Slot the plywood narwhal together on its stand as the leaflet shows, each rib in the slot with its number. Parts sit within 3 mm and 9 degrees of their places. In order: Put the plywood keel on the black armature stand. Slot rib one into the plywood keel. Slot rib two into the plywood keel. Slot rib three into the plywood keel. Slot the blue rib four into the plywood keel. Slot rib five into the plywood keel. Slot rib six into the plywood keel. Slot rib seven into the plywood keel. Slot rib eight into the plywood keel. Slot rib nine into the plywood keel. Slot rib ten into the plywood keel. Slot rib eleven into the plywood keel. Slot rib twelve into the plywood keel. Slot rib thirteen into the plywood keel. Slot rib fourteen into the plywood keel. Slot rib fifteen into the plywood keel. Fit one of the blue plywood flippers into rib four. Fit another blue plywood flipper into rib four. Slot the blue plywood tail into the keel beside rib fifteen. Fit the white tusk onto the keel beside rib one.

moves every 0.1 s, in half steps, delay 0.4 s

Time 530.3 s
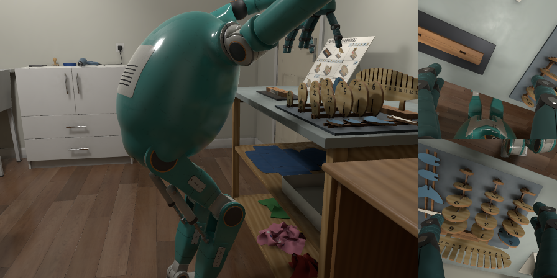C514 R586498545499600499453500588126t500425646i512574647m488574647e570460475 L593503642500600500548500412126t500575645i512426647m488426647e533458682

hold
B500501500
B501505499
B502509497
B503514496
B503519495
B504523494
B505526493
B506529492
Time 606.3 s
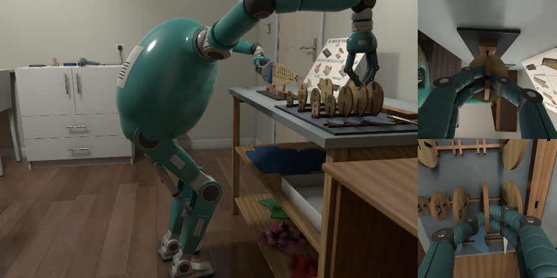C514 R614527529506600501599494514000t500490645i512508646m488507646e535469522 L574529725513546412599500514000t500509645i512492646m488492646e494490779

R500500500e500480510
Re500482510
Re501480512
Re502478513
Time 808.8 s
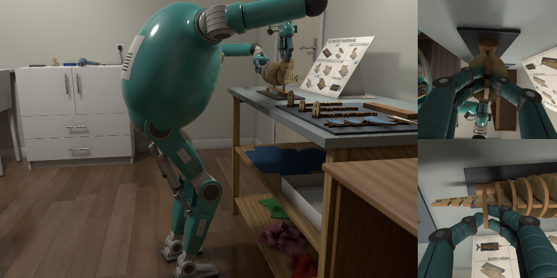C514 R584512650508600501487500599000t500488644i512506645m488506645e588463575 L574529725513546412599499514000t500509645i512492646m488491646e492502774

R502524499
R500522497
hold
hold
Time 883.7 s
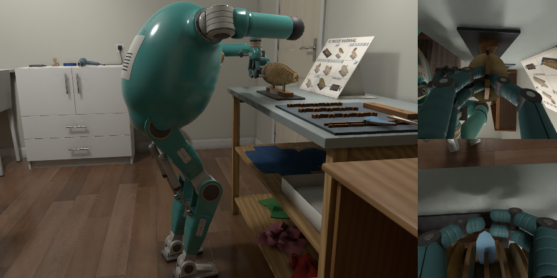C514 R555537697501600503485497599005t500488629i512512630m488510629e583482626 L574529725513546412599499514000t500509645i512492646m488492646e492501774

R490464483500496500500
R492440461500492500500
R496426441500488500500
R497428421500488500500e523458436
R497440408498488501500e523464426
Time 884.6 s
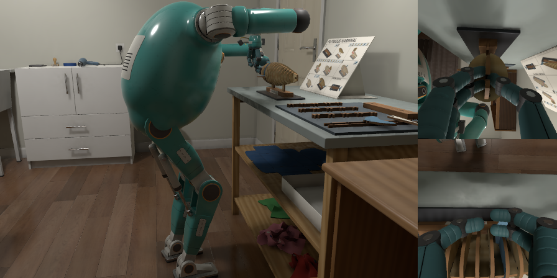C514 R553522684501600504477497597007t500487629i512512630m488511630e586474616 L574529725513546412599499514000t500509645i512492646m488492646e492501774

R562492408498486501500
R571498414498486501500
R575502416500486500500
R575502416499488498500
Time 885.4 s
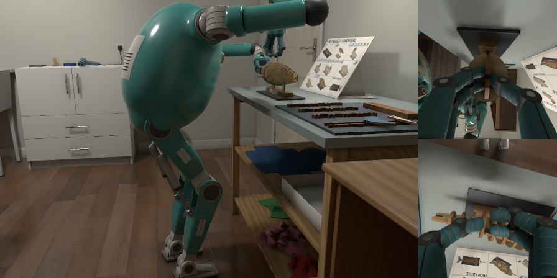C514 R571511644499600504457496590007t500487629i512512630m488511630e588471570 L574529725513546412599499514000t500509645i512492646m488492646e492502774

R549516400500486500500t500487500i500513500m500513500
R542518398499486498500t500482500i500516500m500518500
R535520398499486498500i500515500
R528522396499486498500t500492500
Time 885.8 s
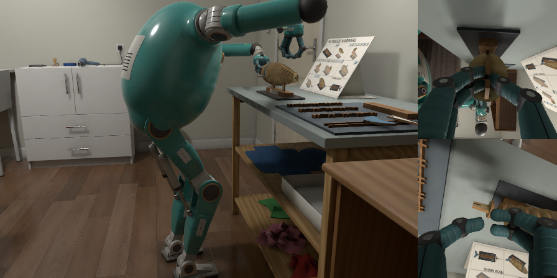C514 R587513621499600504448496585007t500487629i512512630m488511630e575469544 L574529725513546412599499514000t500509645i512492646m488492646e492501774

R522524395500486500500m500504500
R519526394498486501500
R519526394497486500500
R519526394499486498500
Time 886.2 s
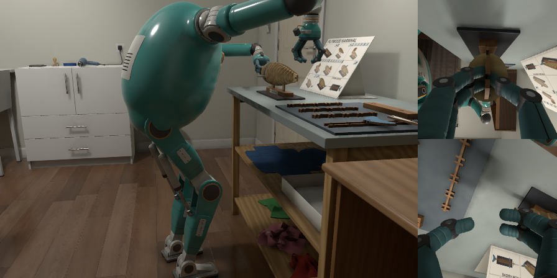C514 R594517602498600504440496580037t500472629i512526630m488526630e564465532 L574529725513546412599499514000t500509645i512492646m488492646e492501774

R519526394500486500500
R521526393500486500500
R522528395500486500500e475488493
R519528394499486498500
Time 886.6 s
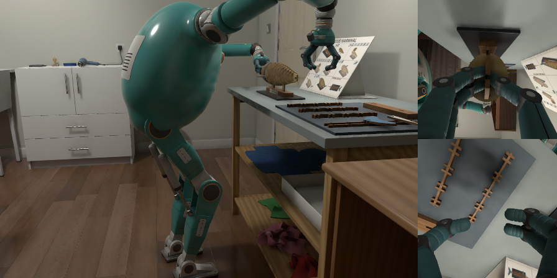C514 R599523576498600503432496573044t500469629i512530630m488530630e545452523 L574529725513546412599499514000t500509645i512492646m488492646e492501774

R519526394499486498500
R518526393498486501500
R519526394498486501500
R519528394499486498500
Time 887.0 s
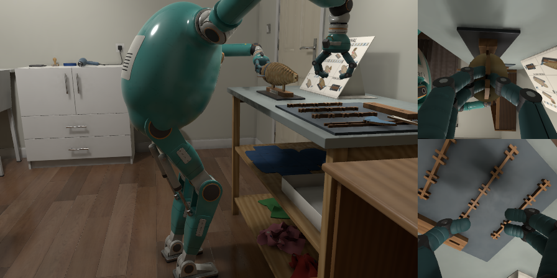C514 R603528556497600504425495566044t500469629i512530630m488530630e540449522 L574529725513546412599499514000t500509645i512492646m488492646e492501774

R519528394499486498500
R519528397500486500500
R518534405500488500500
R514538421497490500500
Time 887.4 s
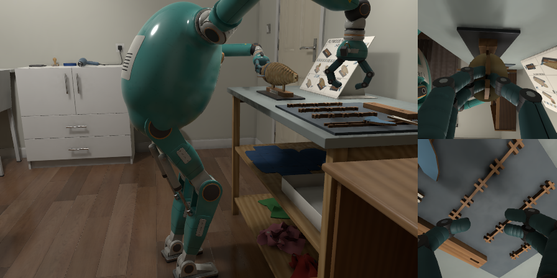C514 R607534532496600503419495559044t500469629i512530630m488530630e540449522 L574529725513546412599499514000t500509645i512492646m488492646e492501774

R508536447
R506528474
R502516489
hold
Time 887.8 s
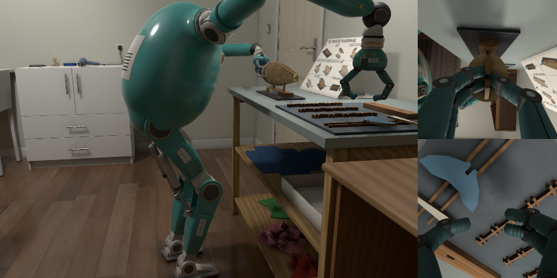C514 R611541508496600504413495550044t500469629i512530630m488530630e546457522 L574529725513546412599499514000t500509645i512492646m488492646e492501774

hold
hold
hold
R503512500498504501500
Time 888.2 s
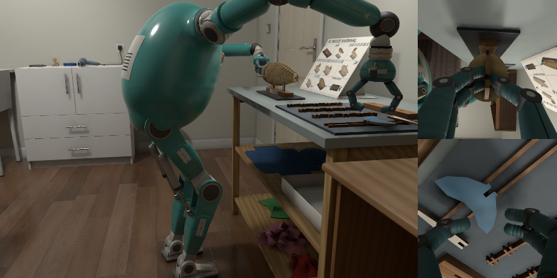C514 R612547503496600503413495548044t500469629i512530630m488530630e548460522 L574529725513546412599499514000t500509645i512492646m488492646e492501774

R506524501498506501500
R503528500498504501500
R500522500
R500514500
R500508500
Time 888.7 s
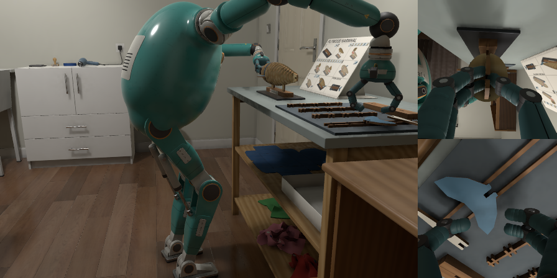C514 R612547503496600502413495549044t500469629i512530630m488530630e549461522 L574529725513546412599499514000t500509645i512492646m488492646e492501774

hold
R500502500
Rt500507500i500496500m500496500
Ri500495500m500495500
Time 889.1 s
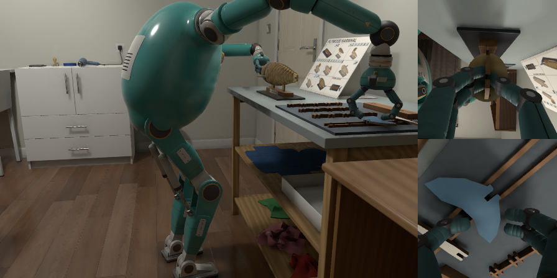C514 R613552503495600501414495551044t500469629i512530630m488530630e550463522 L574529725513546412599499514000t500509645i512492646m488492646e492501774

hold
Ri500495500m500495500
Ri500495500m500495500
Rm500495500
Rt500497500i500501500m500495500
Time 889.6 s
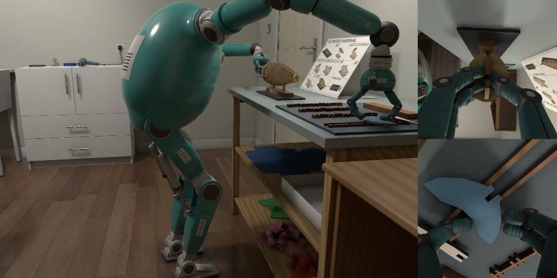C514 R613553503496600501414496551037t500474629i512528630m488527630e551463522 L574529725513546412599499514000t500509645i512492646m488492646e492501774

Rt500500499i500499499m500499499
R500502500t500505498i500495498m500497498
Rt500503499i500497499m500500499
Rt500503500i500497500m500499500
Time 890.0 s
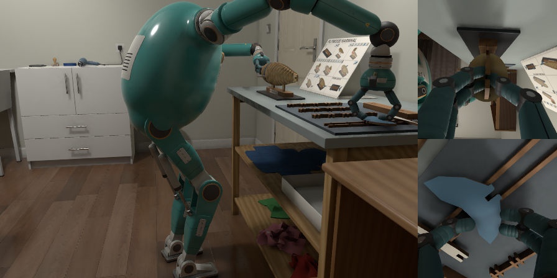C514 R613552503496600501414496551030t500475629i512524631m488522631e550463522 L574529725513546412599499514000t500509645i512492646m488492646e492501774

hold
Rt500503499
Ri500496499m500498500
Rt500504499
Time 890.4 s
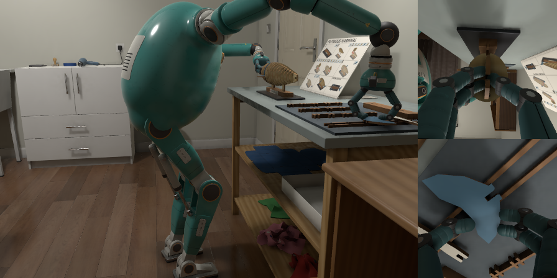C514 R613553503496600501414496551029t500475629i512523630m488521630e551463522 L574529725513546412599499514000t500509645i512492646m488492646e492501774

R500498500
R500486503500502500500
R499468506500508500500t500505498i500495498m500496498
R497442522500522500500t500506498i500494498
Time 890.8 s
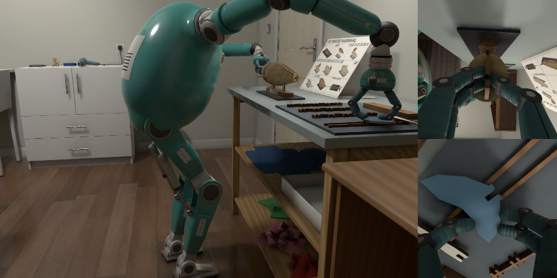C514 R613552503495600501414495551029t500476629i512523630m488520630e551463522 L574529725513546412599499514000t500509645i512492646m488492646e492501774

R493428545502534499500i500493498m500496499
R489444570502540499500t500507498
R486470592500540500500t500508497i500492497m500495499
R485486602500540500500t500509496m500494498
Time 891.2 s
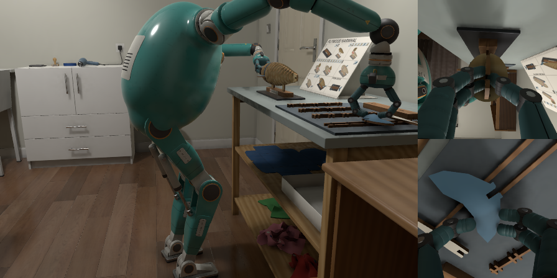C514 R613548504495600501417495555028t500476629i512522631m488520630e548460522 L574529725513546412599499514000t500509645i512492646m488492646e492501774

R485490605502542499500i500491496
R485492605503542500500
R485492605503540500500t500510495i500490496m500493497
R484492603502540499500
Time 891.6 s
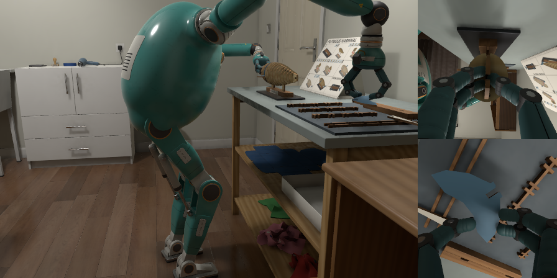C514 R610538520497600502436496576027t500476630i512522631m488519631e542452522 L574529725513546412599499514000t500509645i512492646m488492646e492501774

R484492603502542499500t500511494i500489495m500492496
R484492603503542500500
R485492602503540500500t500513493i500488495m500491496
R487492604502540499500
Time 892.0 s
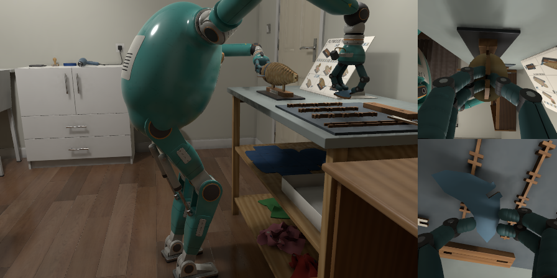C514 R608536540498600503458496591027t500476630i512522631m488519631e541450522 L574529725513546412599499514000t500509645i512492646m488492646e492501774

R485492605503542500500
R484490603503542500500
R484490603503540500500e553542521
R484492603502540499500e562548531
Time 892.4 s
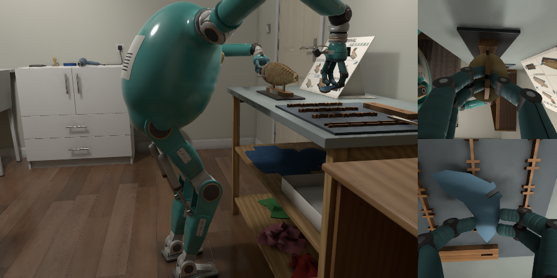C514 R604534563500600504487496599027t500476630i512522631m488519631e544452523 L574529725513546412599499514000t500509645i512492646m488492646e492501774

R484492603500540500500e568546542
R485498595501536502500e566548546
R487500584503528500500e556542546
R491502559502518499500e539530536
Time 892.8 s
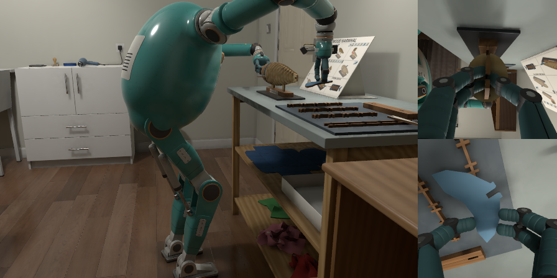C514 R601532589502600504520495598027t500476630i512522631m488519631e558463527 L574529725513546412599499514000t500509645i512492646m488492646e492502774

R494506536e526516528
R497504517
hold
hold
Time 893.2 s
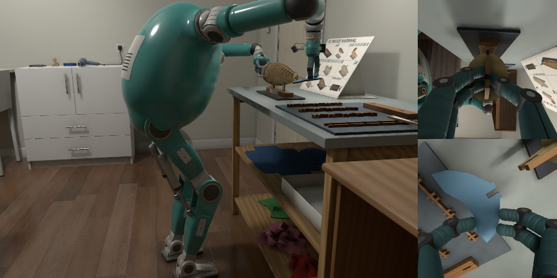C514 R598531608504600504542495590027t500476630i512522631m488519631e570472537 L574529725513546412599499514000t500509645i512492646m488492646e492502774

hold
R498498501500496507500
R498496504499492516500
R498496507499492518500
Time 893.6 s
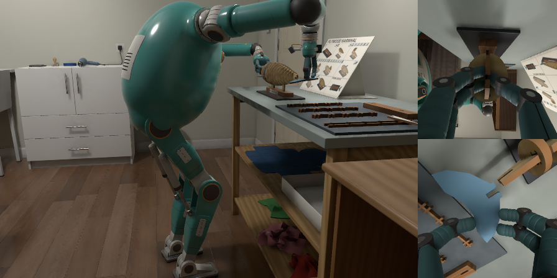C514 R597532611504600504544495590027t500476630i512522631m488519631e571473538 L574529725513546412599499514000t500509645i512492646m488492646e492501773

R496498505499494516500
R496498508500496510500
R498498511
R497500517
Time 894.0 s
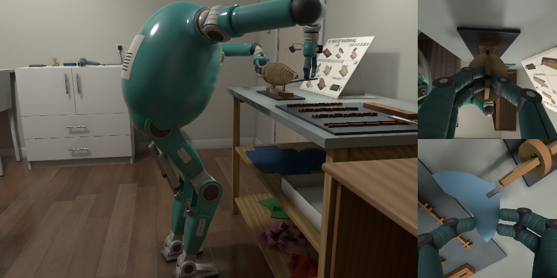C514 R597532612496600503541498591027t500476630i512522631m488519631e573474540 L574529725513546412599499514000t500509645i512492646m488492646e492501773

R497500522
R496500525500504500500
R494500526500508500500
R495500524500508500500m500492497
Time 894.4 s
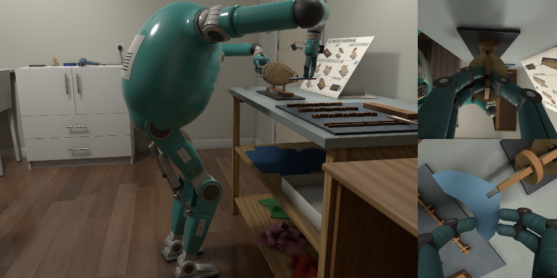C514 R596531613490599503539501592027t500476630i512522631m488519631e574475542 L574529725513546412599499514000t500509645i512492646m488492646e492501773

R495500521502506499500
R496500518
R497500517500502500500
R498500511500502500500
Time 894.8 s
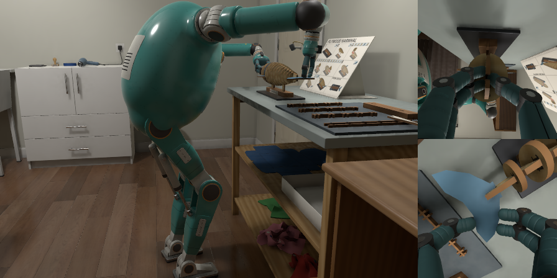C514 R595531618490599503541501591027t500476630i512522631m488519631e577477546 L574529725513546412599499514000t500509645i512492646m488492646e492501773

hold
hold
Rt500507497i500494498m500496499 Lt500490495i500508496m500509496
R500500503t500499500i500499500m500499500 L500498503t500499500i500501500m500501500
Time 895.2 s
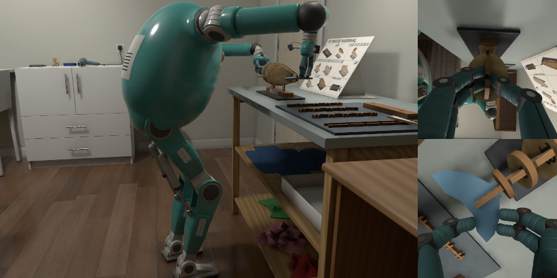C514 R595531621491600503543501590027t500476630i512522631m488519631e578478548 L574529725513546412599499514000t500509645i512492646m488492646e492501773

Rt500498500i500502500m500502500 L498492514t500502500i500499500m500499500
R500500500t500497500i500504500m500504500 L494482532t500503500i500497500m500497500
R500500497t500496500i500505500m500505500 L482472553t500503499i500496499m500496499
R499496496t500496500i500506500m500508500 L467470564t500498500i500500499m500501500
R499482496t500497499 L441472555t500507499i500492500m500493500
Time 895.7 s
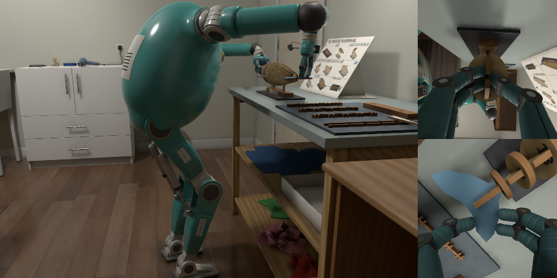C514 R595531622491600503543501590027t500475631i512521631m488518631e579478548 L574529725513546412599499514003t500510646i512491646m488491646e492501773

R502470489500502500500t500504499i500498499m500500499 L416478541t500516500i500484501m500484501
R513470461499510498500 L400482533t500522500i500477502m500479501
R524480428496518498500m500497500 L398484530t500522500i500479501m500478500
R528498410495522496500 L398484527t500514500
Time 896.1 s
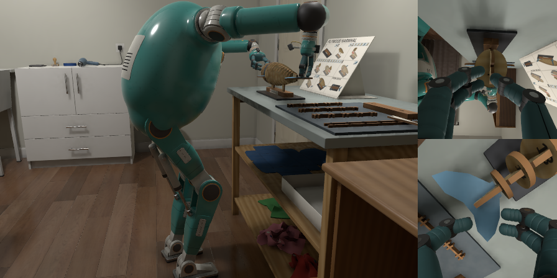C514 R595530621491600504544501590038t500471630i512527631m488526631e578477548 L566522738513546412599499514008t500512646i512488645m488488646e485496777

R531512403495524496500i500499500 L400486526500502500500
R533514402495524496500 L407488526
R533514402494524495500 L419488522
R533516402494526495500 L442492515e466436490
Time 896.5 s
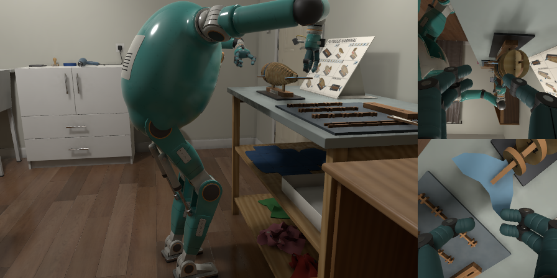C514 R598525610492600503552502585031t500475629i512524630m488524630e574473542 L547519744513546412599499514050t500535646i512467647m488468647e469490780

R534516401495526494500 L464494509
R534516404496524495500 L484498505
R534514404495524496500
R533516402494524495500 L500502500
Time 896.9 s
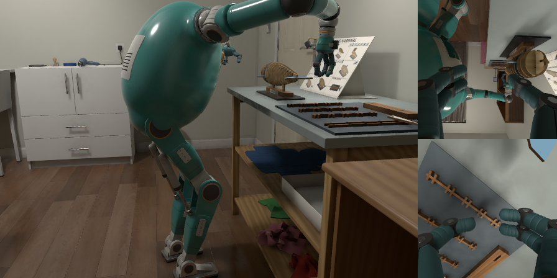C514 R605529589496600500567503574031t500476630i512523630m488523631e563467531 L529516749513546412599499514060t500539646i512462647m488462646e452475780

R533516402494524495500
R533514402494526495500
R532516405495526496500
R534514404494524495500
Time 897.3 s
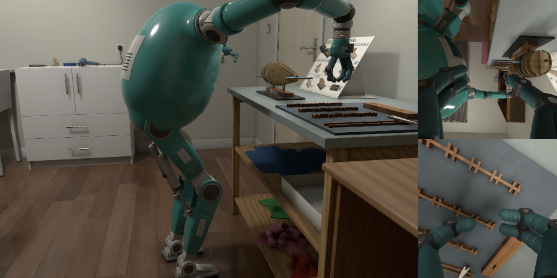C514 R613533565499600497581503558031t500476630i512523630m488523631e553461525 L525516750513546412599499514060t500539646i512462647m488462646e449469779

R533516402494524495500
R533516402495526494500
R531516403495526494500
R533514402494524495500
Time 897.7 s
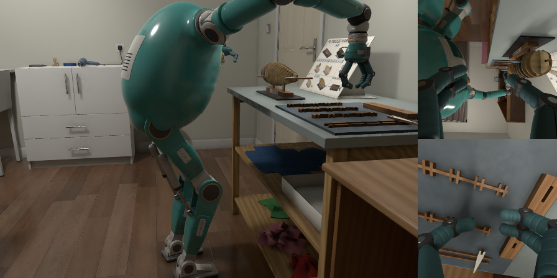C514 R620536544501600493591502542031t500476630i512523630m488523631e551460524 L525516750513546412599499514060t500539646i512462647m488462646e450469779

R532518405495524496500
R529526417495520496500e525528511
R522536432495514496500
R517532458
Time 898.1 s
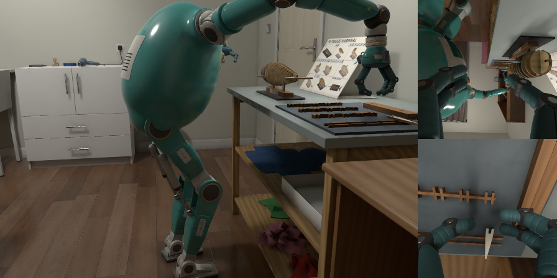C514 R627539522503599489597499524031t500476630i512523630m488523631e553463524 L525516750513546412599499514060t500539646i512462647m488462646e450469779

R506526478
R501512492500502500500
R500504497
hold
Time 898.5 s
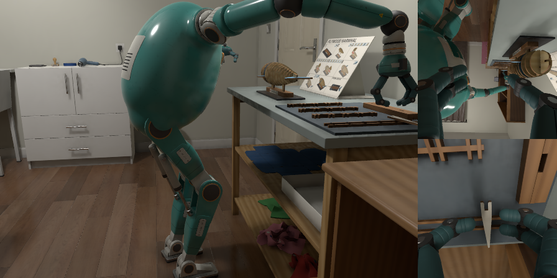C514 R632546507504599486599498513031t500476630i512523630m488523631e558470526 L526516750513546412599499514060t500539646i512462647m488462646e450469779

hold
hold
hold
R500514503500496500500
R499526506
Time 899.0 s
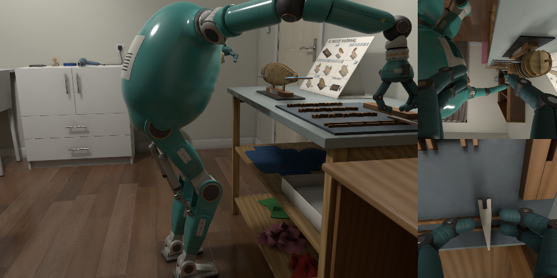C514 R632547506504599486599498512031t500476630i512523630m488523631e559471527 L525516750513546412599499514060t500539646i512462647m488462646e450469779

R499528506500496500500
R500522503
R498516501
R500510500
hold
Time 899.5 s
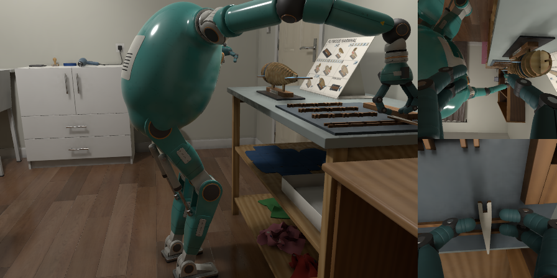C514 R632551507504599486599498514031t500476630i512523630m488523631e559472527 L525516750513546412599499514060t500539646i512462647m488462646e450469779

hold
R500502500i500501501
Rt500503500i500497501m500496500
Rt500504500i500496501m500495500
